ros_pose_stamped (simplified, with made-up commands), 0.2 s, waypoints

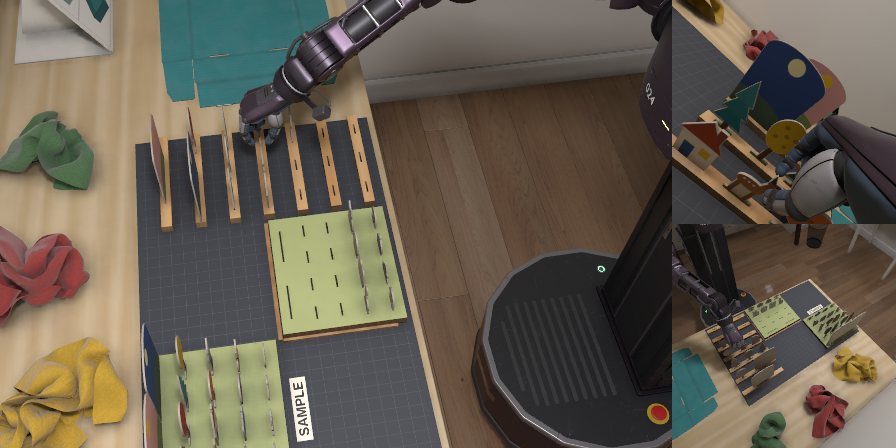R 707 -186 91, 7 0 -100, 100 0 7, 7, tips 13 25 105, 13 53 105, 6 37 62, -8 34 55, -18 33 50. Base. Camera 727 744 1206, -9 -55 -83, -99 16 0
pose: {position: {x: 0.7068, y: -0.1859, z: 0.0913}, orientation: {x: 0.708, y: 0.706, z: 0.024, w: 0.027}}
gripper: {position: 0.0072}
thumb: {thumb_x: 0.0126, thumb_y: 0.0254, thumb_z: 0.1046}
index: {index_x: 0.0129, index_y: 0.0533, index_z: 0.1052}
middle: {middle_x: 0.0057, middle_y: 0.0371, middle_z: 0.0618}
ring: {ring_x: -0.0083, ring_y: 0.0337, ring_z: 0.0551}
little: {little_x: -0.0179, little_y: 0.0328, little_z: 0.0502}
base: {forward: 0.0000, left: 0.0000, turn_left: 0.000}

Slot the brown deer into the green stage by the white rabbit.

pose: {position: {x: 0.7072, y: -0.1866, z: 0.0697}, orientation: {x: 0.708, y: 0.705, z: 0.024, w: 0.028}}
gripper: {position: 0.0073}
thumb: {thumb_x: 0.0126, thumb_y: 0.0246, thumb_z: 0.1046}
index: {index_x: 0.0127, index_y: 0.0537, index_z: 0.1059}
middle: {middle_x: 0.0057, middle_y: 0.0371, middle_z: 0.0612}
ring: {ring_x: -0.0083, ring_y: 0.0336, ring_z: 0.0550}
little: {little_x: -0.0176, little_y: 0.0329, little_z: 0.0503}
base: {forward: 0.0001, left: -0.0001, turn_left: 0.000}
